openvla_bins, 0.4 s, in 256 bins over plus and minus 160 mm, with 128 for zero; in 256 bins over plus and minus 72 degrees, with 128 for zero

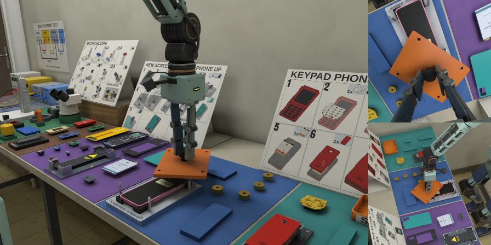R 0 63 753, 2 96 28, -65 -19 73, 29. Base. Camera 366, -3 -96 -27

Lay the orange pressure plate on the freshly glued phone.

98 136 99 129 174 142 0 128 128 128
